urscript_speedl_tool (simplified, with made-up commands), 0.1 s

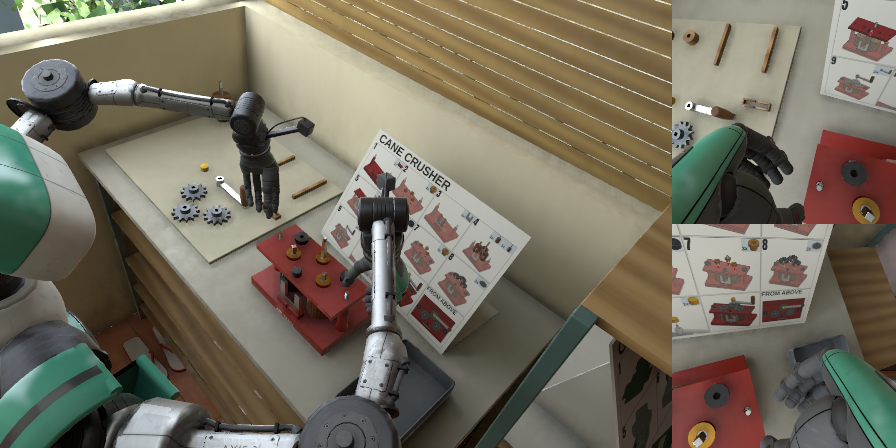R 109 665 544, -48 86 16, 87 49 -5, 35, tips 15 17 125, 21 67 126, 4 68 126, -13 68 122, -28 62 109. L -75 668 743, 11 86 -49, -4 -49 -87, 29, tips 15 -25 125, 21 -70 126, 4 -67 125, -12 -67 122, -28 -63 109. Base. Camera 846, 6 68 73, 100 -9 0

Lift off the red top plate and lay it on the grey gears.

right: speedl(in_tool([0.005, 0.013, 0.013, 0.30, 0.36, 0.44]), a=5)
right: rq_move(210)
right: set_thumb([0.000, 0.038, 0.000])
right: set_index([0.000, 0.000, 0.000])
right: set_middle([0.000, 0.022, 0.001])
right: set_ring([0.000, 0.030, 0.001])
right: set_little([0.000, 0.000, 0.000])
left: speedl(in_tool([0.007, -0.010, 0.011, -0.25, 0.45, -0.49]), a=5)
left: rq_move(225)
left: set_thumb([0.000, -0.028, 0.000])
left: set_index([0.000, 0.028, 0.001])
left: set_middle([0.000, -0.032, 0.001])
left: set_ring([0.000, -0.032, 0.001])
left: set_little([0.000, 0.000, 0.000])
set_base([0.000, 0.000, 0.00])
